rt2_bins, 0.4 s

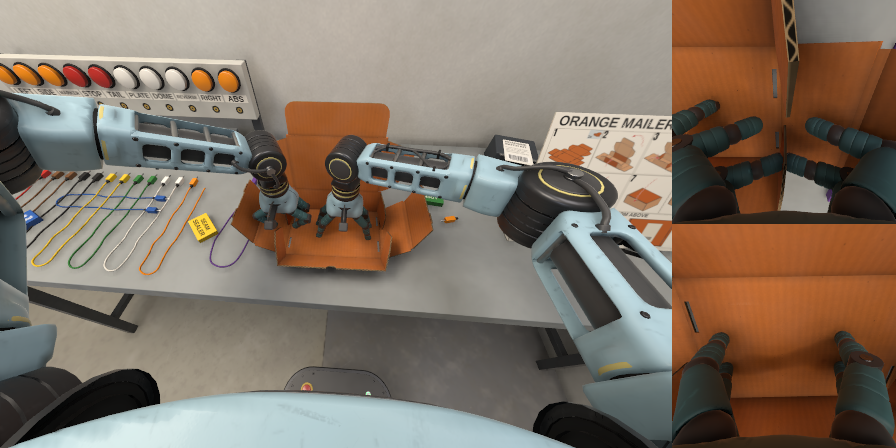R 477 7 15, -1 1 -100, 0 100 1, 111, tips 19 -65 131, 19 62 133, -19 66 131, -19 -68 131. L 479 153 31, 9 0 -100, 0 100 0, 36, tips 19 26 110, 19 -27 111, -19 -7 105, -19 7 105. Base. Head 4 53. Camera 123 3 502, 60 4 -80, 6 -100 0

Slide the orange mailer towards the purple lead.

0 128 127 128 128 128 128 0 128 127 127 128 131 126 128 128 128 128 129 128 128 128 128 128 128 128 172 128 128 128 128 128 128 128 128 128 128 128 128 128 128 128 128 128
